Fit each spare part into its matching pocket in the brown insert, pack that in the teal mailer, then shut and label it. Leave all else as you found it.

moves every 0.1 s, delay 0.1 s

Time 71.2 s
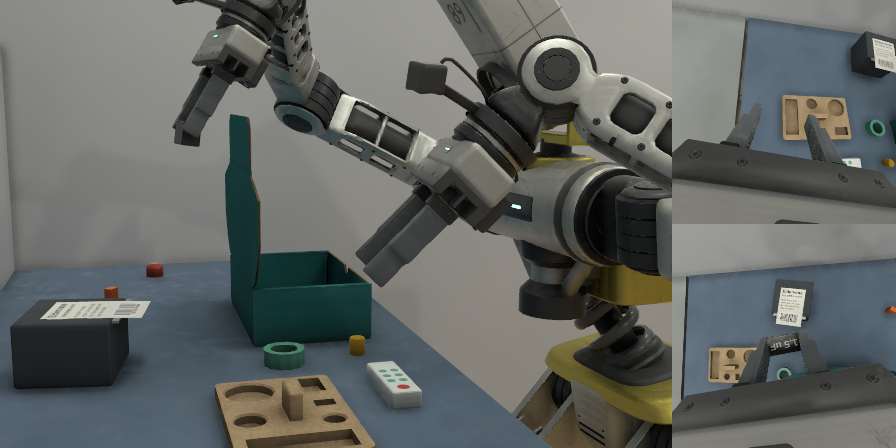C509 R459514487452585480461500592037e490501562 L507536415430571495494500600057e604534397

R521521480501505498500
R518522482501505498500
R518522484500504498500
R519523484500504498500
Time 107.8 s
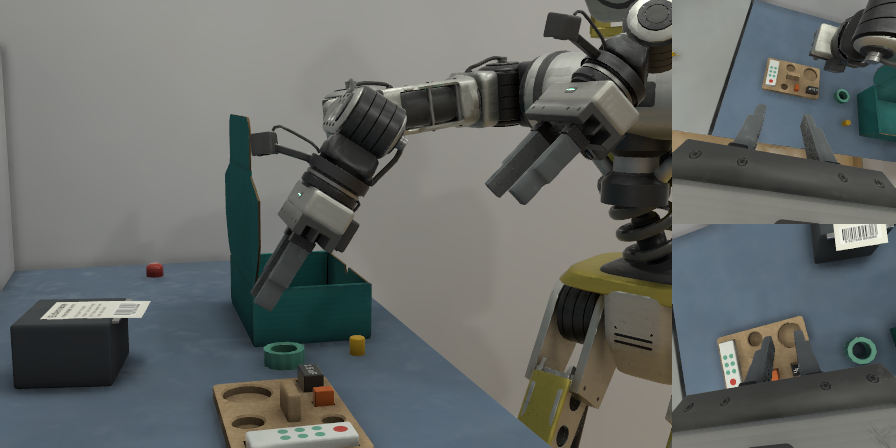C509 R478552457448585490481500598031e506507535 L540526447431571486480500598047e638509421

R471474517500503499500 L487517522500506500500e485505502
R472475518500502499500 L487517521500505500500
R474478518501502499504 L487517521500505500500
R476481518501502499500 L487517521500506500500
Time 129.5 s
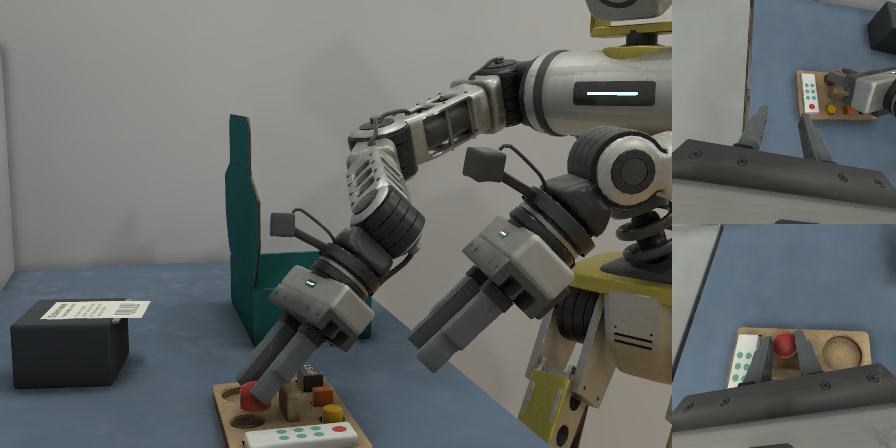C509 R479571436438571466452500588028e517520526 L517553410429570497496500600041e628514423

R498502500504500494500
R496505499507500488500
R495507498506500488500
R496508498504500492500
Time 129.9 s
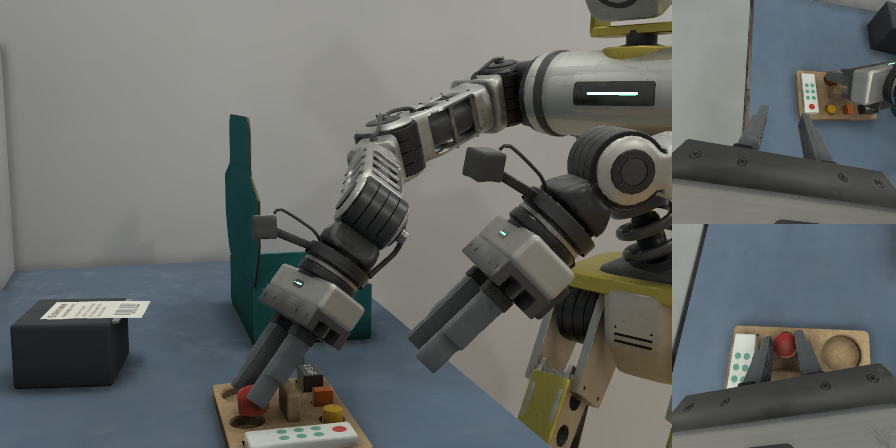C509 R478573436447580471452500588028e520518522 L517553410429570497496500600041e628514423

R495505497502500496500
R495502497500500500500
R497502498498500504500
R499504500496500508500
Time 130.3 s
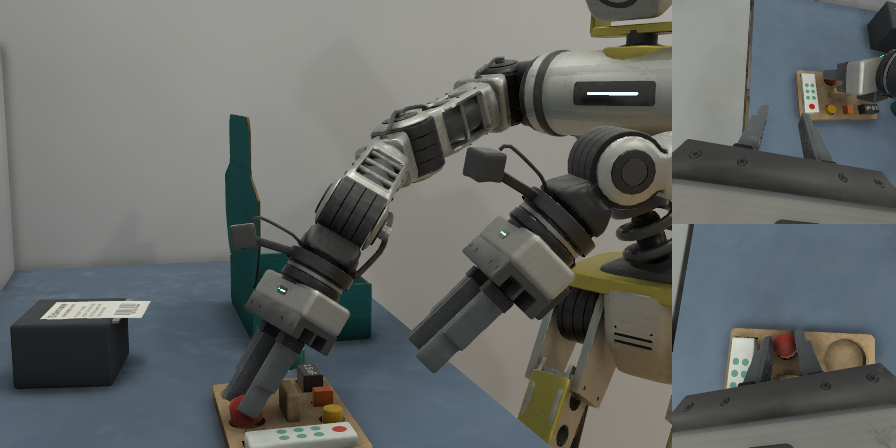C509 R476575435447580471452500588028e524518519 L517553410429570497496500600041e628514423

R501504501494500511500
R502504502494500510500
R501504501496500506500
hold
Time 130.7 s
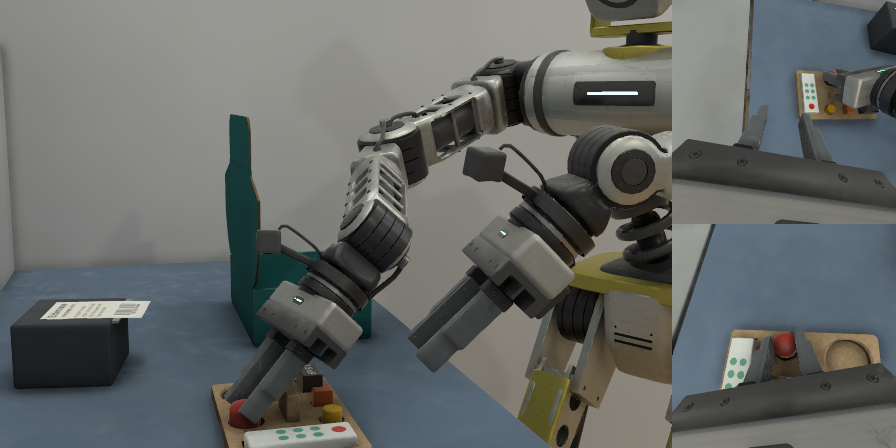C509 R477576435438570466452500588028e519521524 L517553410429570497496500600041e628514423

hold
R501497501
R502491502
R504487503
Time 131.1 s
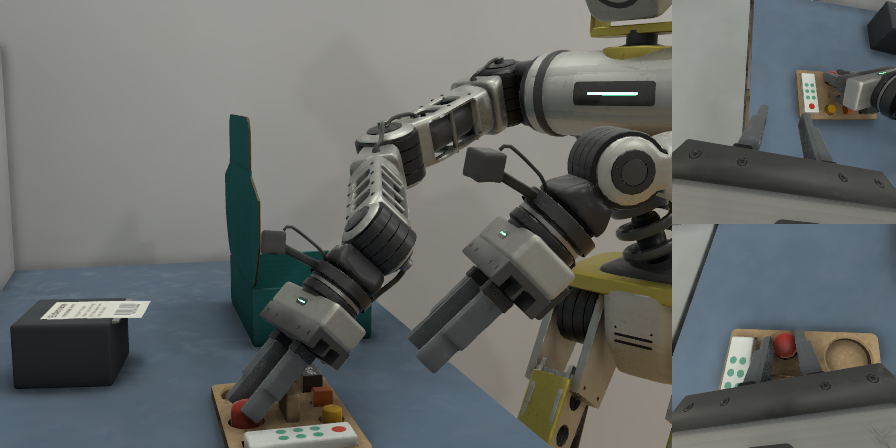C509 R477574436438571466452500588028e518521525 L517553410429570497496500600041e628514423

R507489504
R506495503
hold
R500500500
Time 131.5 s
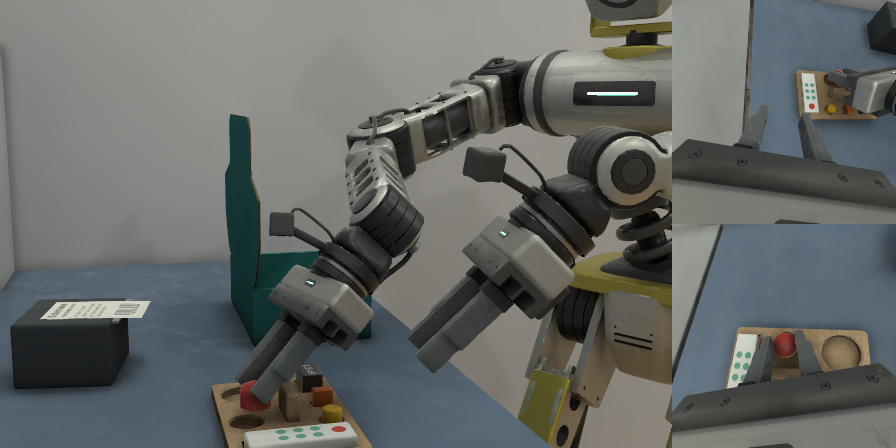C509 R479571437438571466452500588028e516520527 L517553410429570497496500600041e628514423

hold
R500500500501500499500
R499502499503500495500
R497505499506500490500
R496507498506500489500
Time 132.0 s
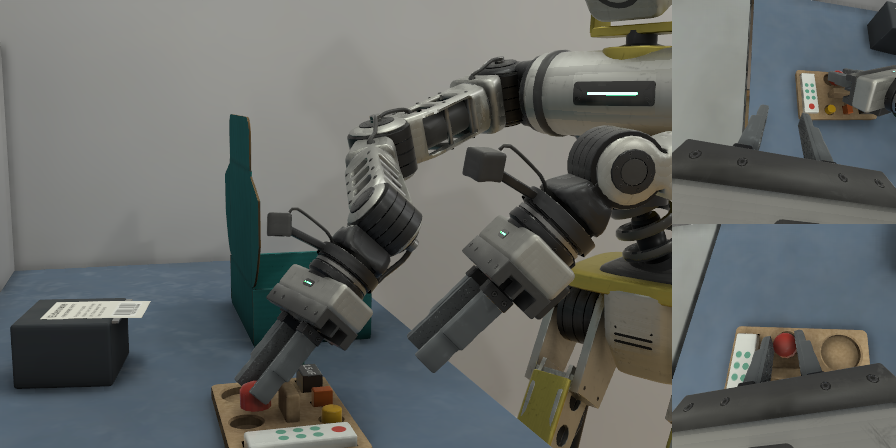C509 R479572437443577469452500588028e518519524 L517553410429570497496500600041e628514423

R496507498505500491500
R496505498
R496503498
R495502497
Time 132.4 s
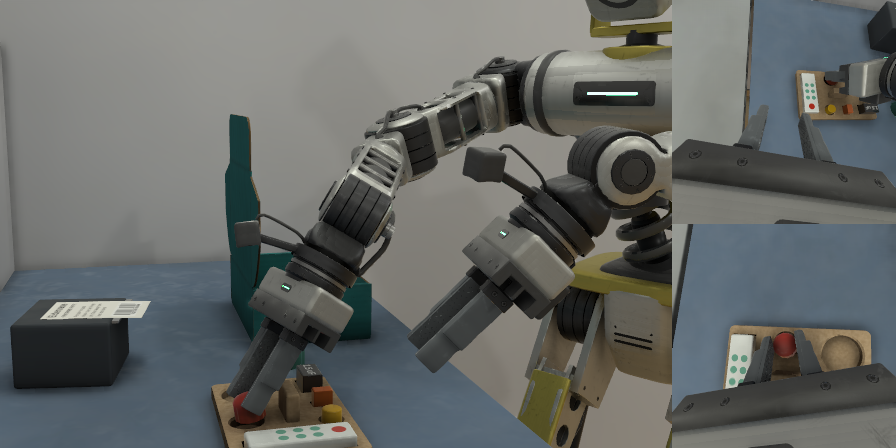C509 R477575436450582473452500588028e523517519 L517553410429570497496500600041e628514423

R496502497499500501500
R498502499497500505500
R500503501495500509500
R501504501494500510500
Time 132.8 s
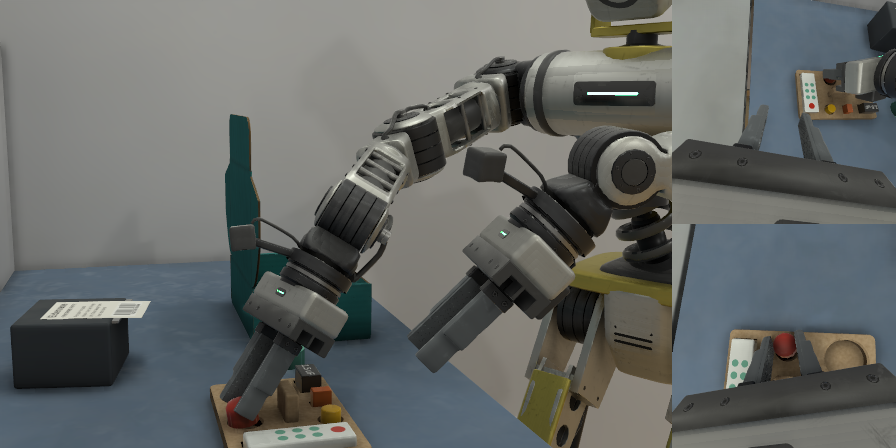C509 R476575435446579470452500588028e522519521 L517553410429570497496500600041e628514423

R502503501495500509500
R501502501497500505500
hold
R500500500
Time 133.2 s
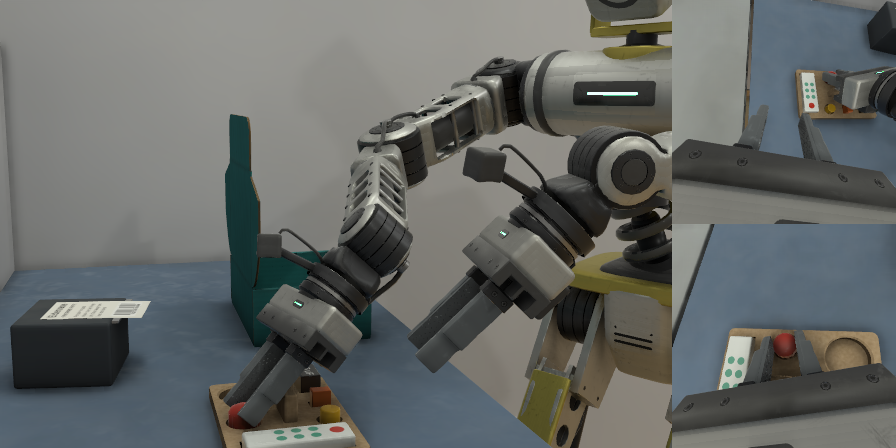C509 R476576436438571466452500588028e519521524 L517553410429570497496500600041e628514423

hold
L501499498
R501501500 L508495492
R502502501500500500511 L514491484
L517490481
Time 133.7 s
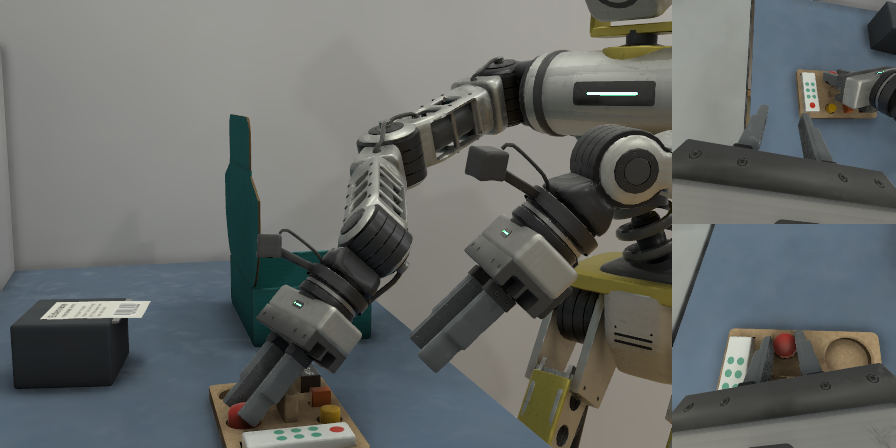C509 R477577436439571466452500588039e519521524 L520551406429570497496500600041e630513422

L516491482
L515491484
L515491483
L515491483
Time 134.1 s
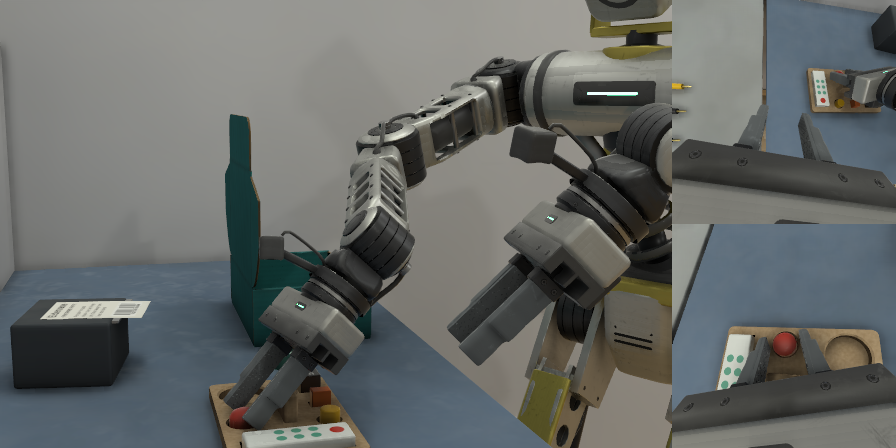C509 R477577436438571466452500588039e519521524 L527547399429570497496500600041e635512421

R500498500 L515491483
R500486500 L515491484
R500474500500499500500 L515491484
R501469501500498500500 L515491484
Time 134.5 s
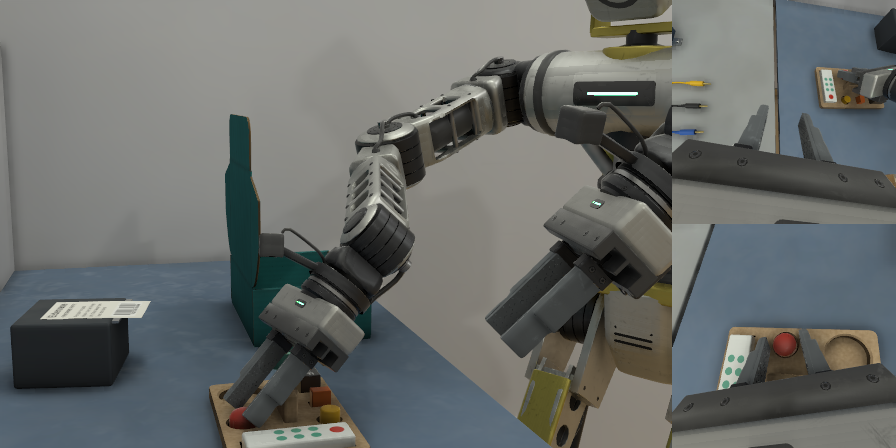C509 R477573436438571466452500588039e517519525 L533544393429570497496500600041e639510421

R502470502500496500500 L515491483
R503471503500495500500 L515491483
R502471503500495500500 L515491483
R502471503500496500500 L515491483
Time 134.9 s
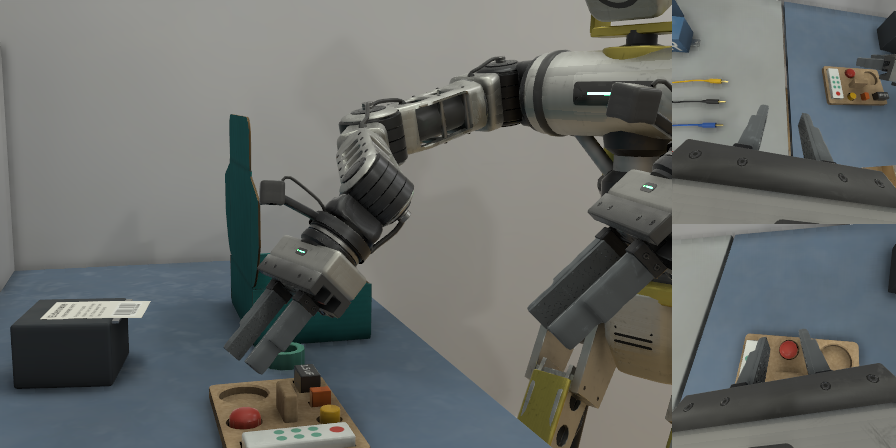C509 R478559437441571462446500584039e511513530 L540539385429570497496500600041e642509421

R502471502500496500500 L515491483
R502471502500495500500 L516491482
R502471503500495500500 L516491483
R502471503500495500500 L511493489
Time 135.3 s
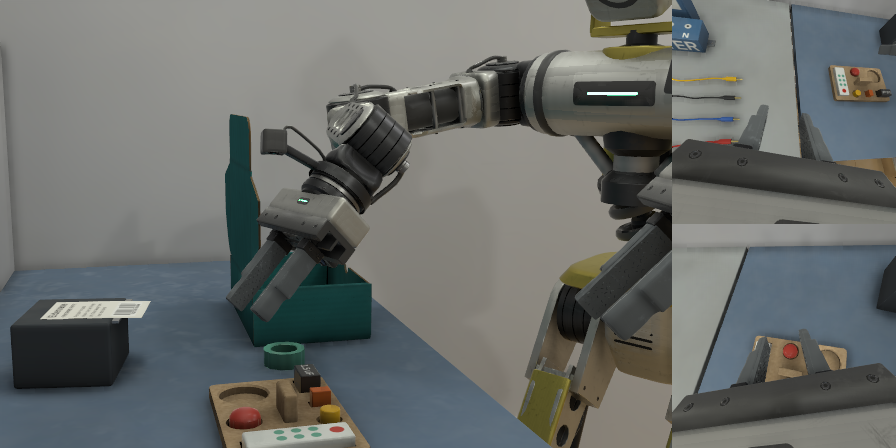C509 R479548438443571458441500581039e507508533 L546536378429570497496500600041e644507420

R502472503500496500500 L504497496
R502471502500496500500
R502471502500495500500
R502471503500495500500
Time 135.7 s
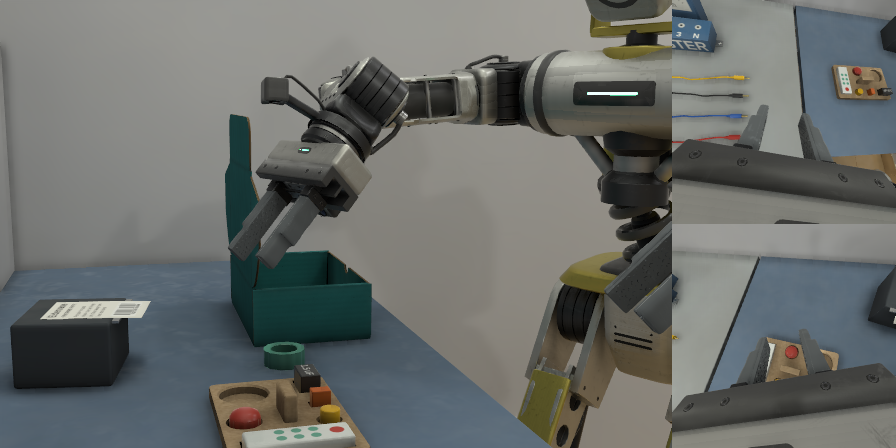C509 R480536439446571454436500577039e505502536 L548535376429570497496500600041e644507420

R502471503500495500500e496483506 Le500501500
R502471503500496500500
R503471502500496500500
R503471502500495500500
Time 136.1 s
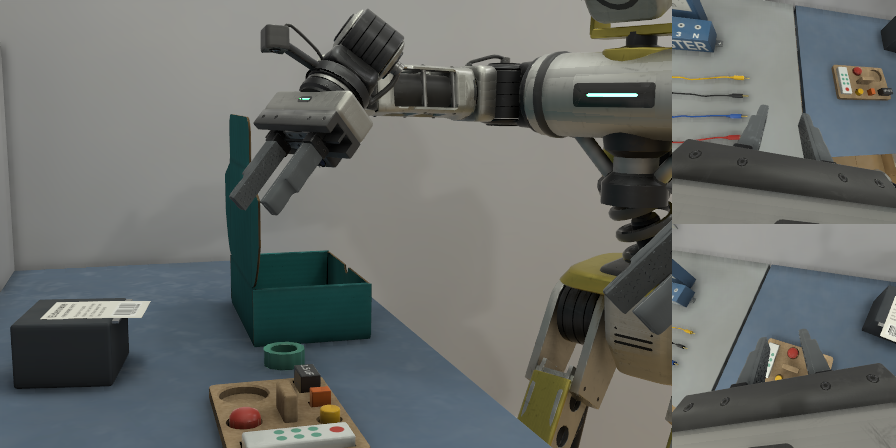C509 R481523440449571451431500572039e504496538 L547535376429570497496500600041e644507420

R502472503500495500500
R502471503500495500500
R502471503500495500500
R502471503500496500500
